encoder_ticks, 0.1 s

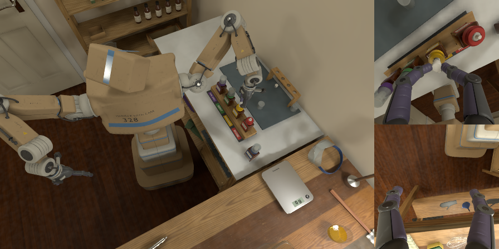R joints -14 140 24 126 -58 37 65, 301 -362 185, 0 0 -100, 0 100 0, 126, tips 0 -74 146, 0 74 147. L joints 43 140 -39 136 -71 34 -91, 112 516 173, 0 0 -100, 94 -33 0, 14, tips 0 16 146, 0 -15 146. Torso joints 476. Base. Camera 617 96 1145, -42 10 -90, 25 97 -1
1892,3641,2316,3479,1393,2471,2783,126,0,-74,146,0,74,147,2532,3645,1607,3590,1236,2436,1007,14,0,16,146,0,-15,146,476,0,0,2048

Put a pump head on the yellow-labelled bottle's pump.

1892,3641,2316,3479,1393,2471,2783,126,0,-74,146,0,74,147,2534,3640,1602,3595,1239,2427,1012,0,0,3,140,0,4,138,476,0,0,2048
